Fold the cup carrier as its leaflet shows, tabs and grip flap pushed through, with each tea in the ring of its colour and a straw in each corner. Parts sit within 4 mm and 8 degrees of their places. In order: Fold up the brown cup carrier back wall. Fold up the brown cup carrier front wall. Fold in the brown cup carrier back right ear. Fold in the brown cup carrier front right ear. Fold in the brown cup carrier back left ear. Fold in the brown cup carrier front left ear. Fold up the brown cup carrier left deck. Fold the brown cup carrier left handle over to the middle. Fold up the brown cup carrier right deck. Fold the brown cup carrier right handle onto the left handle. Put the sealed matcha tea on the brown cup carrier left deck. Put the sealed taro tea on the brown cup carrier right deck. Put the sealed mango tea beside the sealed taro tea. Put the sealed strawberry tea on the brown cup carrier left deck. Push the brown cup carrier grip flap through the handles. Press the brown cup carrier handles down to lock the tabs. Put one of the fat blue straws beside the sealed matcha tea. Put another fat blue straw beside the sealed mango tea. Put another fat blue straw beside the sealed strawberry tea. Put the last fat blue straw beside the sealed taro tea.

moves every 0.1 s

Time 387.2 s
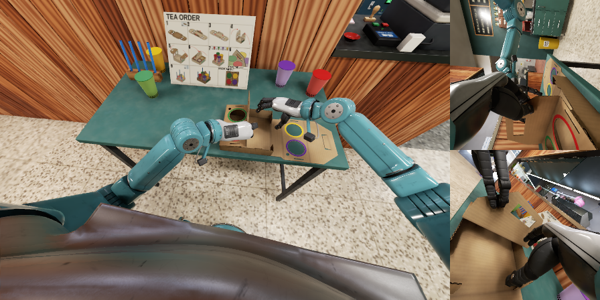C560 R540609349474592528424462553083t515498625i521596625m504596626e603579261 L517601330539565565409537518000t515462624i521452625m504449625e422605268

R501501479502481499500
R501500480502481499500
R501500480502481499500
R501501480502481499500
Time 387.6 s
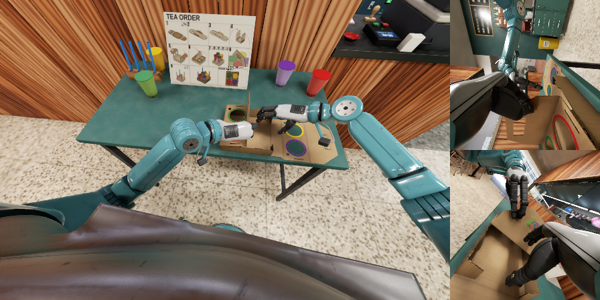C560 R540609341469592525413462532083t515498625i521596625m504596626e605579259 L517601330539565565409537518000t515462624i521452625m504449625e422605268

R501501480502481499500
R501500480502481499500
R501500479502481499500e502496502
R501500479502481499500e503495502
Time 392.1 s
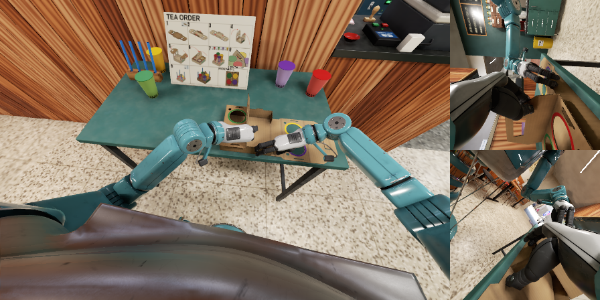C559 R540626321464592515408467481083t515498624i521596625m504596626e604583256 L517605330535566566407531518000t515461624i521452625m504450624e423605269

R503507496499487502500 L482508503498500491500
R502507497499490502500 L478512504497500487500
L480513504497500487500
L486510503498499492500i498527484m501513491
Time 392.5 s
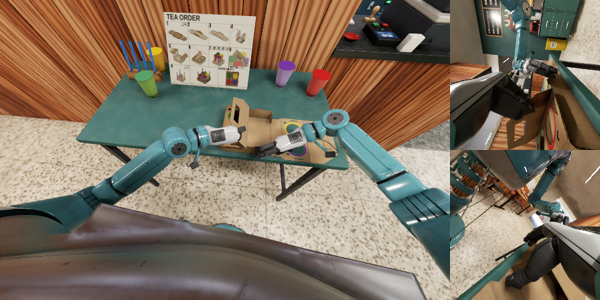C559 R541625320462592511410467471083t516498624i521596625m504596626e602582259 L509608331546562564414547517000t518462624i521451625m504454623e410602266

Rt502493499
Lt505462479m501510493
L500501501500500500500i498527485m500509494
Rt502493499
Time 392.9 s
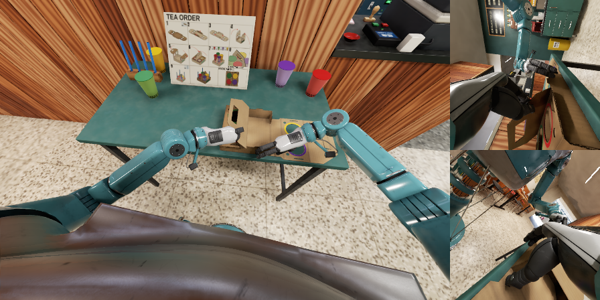C559 R541625320462592511410467471083t516498624i521596625m504596626e602582259 L509608331547561564414549517000t518462624i520451625m505453623e408601265

hold
Rt501494499 Li498528484m500508495
hold
Lt503471486i498521489m500506497
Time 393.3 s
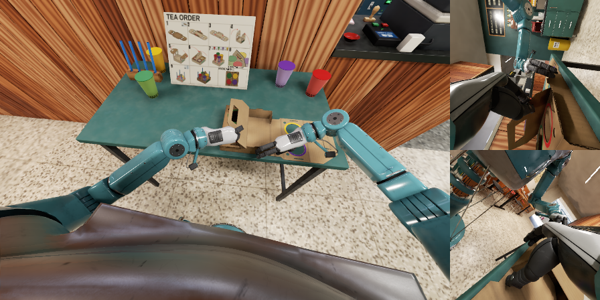C559 R541625320462592511410467471082t516498624i521596625m504596626e602582259 L509608331547561564414549516000t518462624i520451625m503454622e408601265

Rt501494499 Lt501489497i500508497m502502499
Lt500501500i500499500m502499500
Lt500501500m501499500
Rt501495499 L500501502t500501499i499499500m501498500
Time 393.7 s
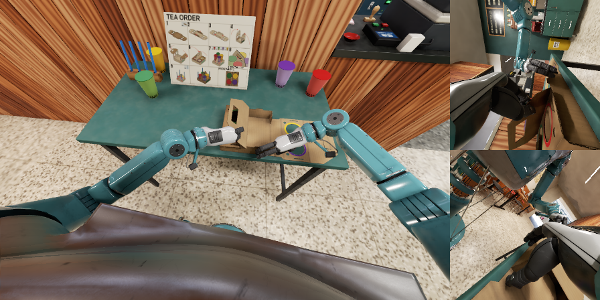C559 R541625320462592511410467471082t516498624i521596625m504596626e602582259 L509608331547561564414549516000t518465625i521449626m505452623e408601265

Lt500501500i499498500m501497500
Lt500505499i500492500m500493500
Lt499510500i500483500m500486502
Lt498514500i500478498m500482502
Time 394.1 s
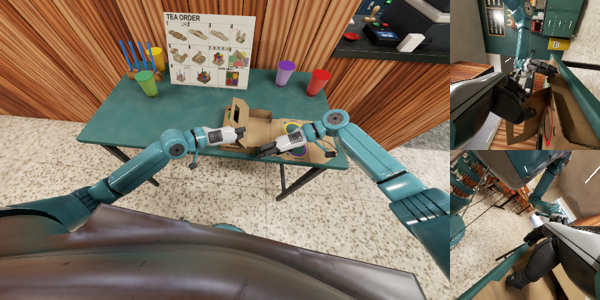C559 R541625320462592511410467471082t515498624i521596625m504596626e602582259 L509608331547561564414549516018t517471624i520437626m505441624e408601265

Rt501495500 Lt498516500i500480498m500483501
Rt501496500 Lt499515500i501486500m499480500
Lt499509500i501493501m499479499
Lt500504500m499483499
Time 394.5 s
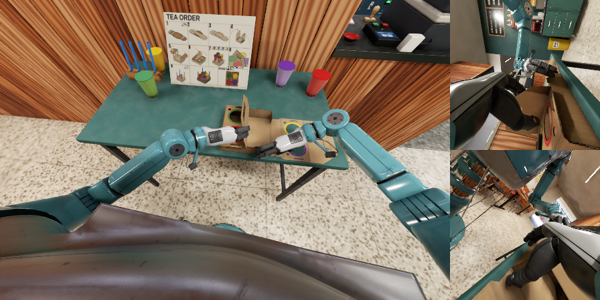C559 R541625320462592511410467471082t515499625i521596625m504596626e602582259 L509609331547561564414549516055t515487624i521419625m504415625e408601265

hold
Li500501500m500504501
Rt501495499 Lm500509501
L500500500
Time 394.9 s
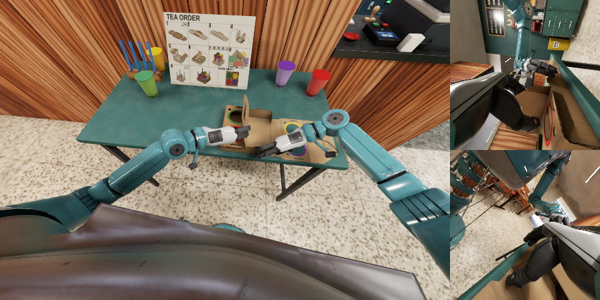C559 R541625320462592511410467471082t515499624i521596625m504596626e602582259 L509608331547561564414549516055t515487624i521419625m504415625e408601265

L496495495i500502500
R500505500 L491490489i500501500m500503500
R500492500 L489487485e492500486
R501475500 L489486485t500499500
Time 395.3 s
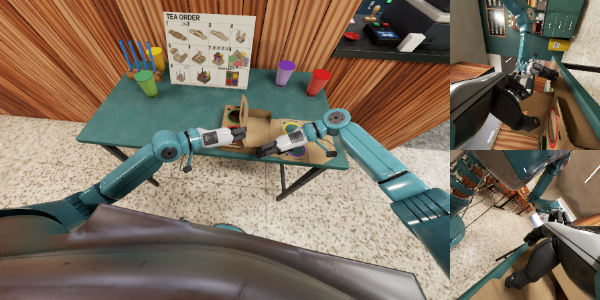C560 R541623319462592510410466471085t516495624i521596625m504596626e602582258 L505604326547561564414549516053t515487624i521420625m504420625e405601261

R501460501t500499500 L490485485
R501458500499502500500t499502501 L490487486
R505472504497508500500t499503501 L494492492
R510490507496515500500 L498498497m500499500
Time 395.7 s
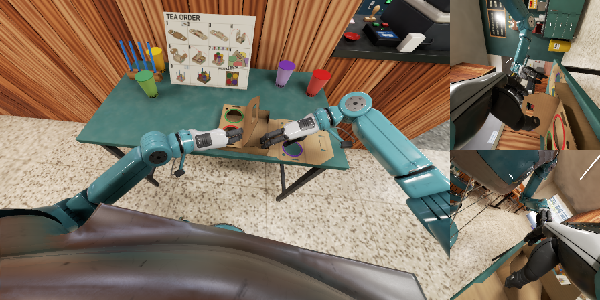C560 R542609320463592511408465479084t515497624i521596625m504596626e606577259 L502599321547561564414549516052t515487624i521420625m504420625e402600258

R512501508496518499500
R512504508496519499500e512497487
R511505507496519499500
R511505507496518498500
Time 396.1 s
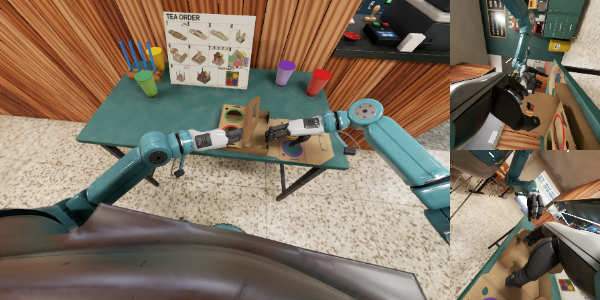C560 R547610323467593514406467504083t515497625i521596625m504596626e611576253 L502599321547561564414549516052t515487624i521420625m504419625e402600257

R510505507496518498500
R510505508496519499500
R510505507496519499500
R510504507496518499500
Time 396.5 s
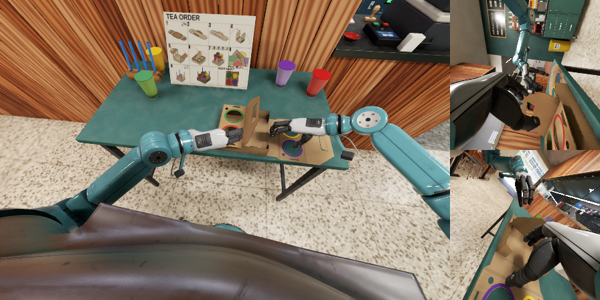C560 R552613327475595516411470535083t515497625i521596625m504596626e614575249 L502599321547561564414549516052t515487624i521420625m504419625e402600257

R510505507496518499500
R510505507496518498500
R510505507496519498500
R509504507496519499500
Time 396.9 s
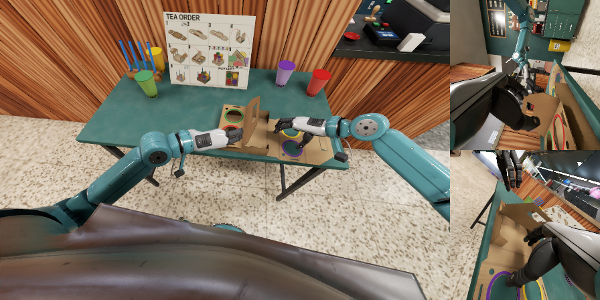C560 R557615330481597516424475560083t515497625i521596625m504596626e616574246 L502599321547561564414549516052t515487624i521420625m504419625e402600257

R509504507496518499500
R510504507495518498500
R510504507495519498500
R509504508496519498500
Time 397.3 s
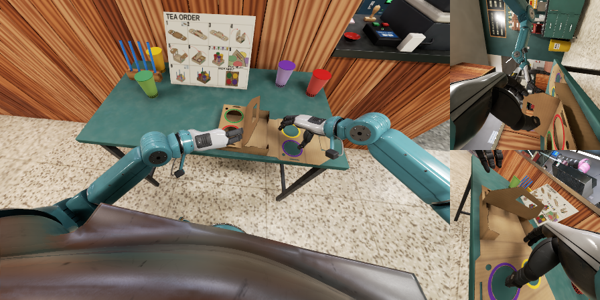C560 R561616333488598514443482580083t515497625i521596625m504596626e617574245 L502599321547561564414549516052t515487624i521420625m504419625e402600257

R509505508496519499500
R510505508496519499500
R510505507496519498500
R510504508496518498500
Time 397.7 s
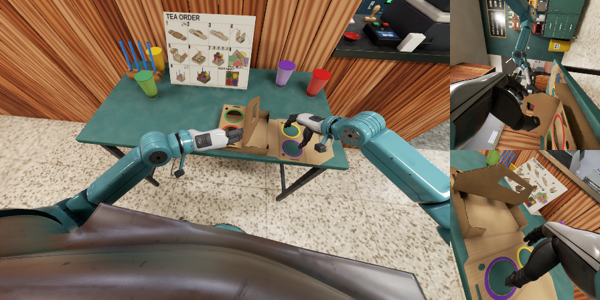C560 R565618336493599510467488594083t515497625i521596625m504596626e614577246 L502599321547561564414549516052t515487624i521420625m504419625e402600257

R510504508496518498500
R511505509496519498500
R511505508496519498500
R511505509496518498500
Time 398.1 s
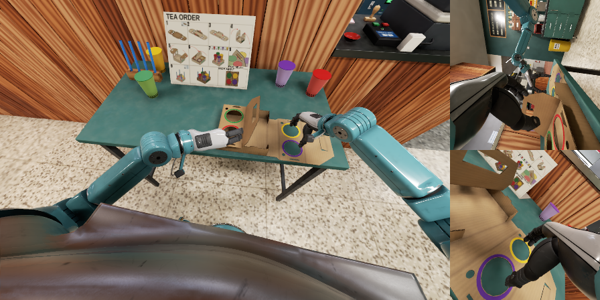C560 R570620340498600505493495600083t515497625i521596625m504596626e610580249 L502599321547561564414549516052t515487624i521420625m504419625e402600257

R512505509496518498500
R511505509496517499500e491501512
R507503505497511499500
R503501502499504499500
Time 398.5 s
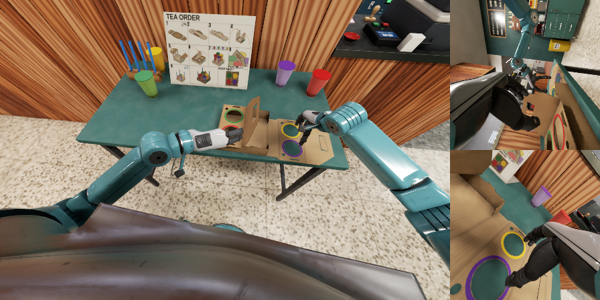C560 R574622342500600500513500599083t515497625i521596625m504596626e607581254 L502600321547561564414549516052t515487624i521420625m504419625e402600257

R500500500 L500500500
hold
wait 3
L500500499
hold
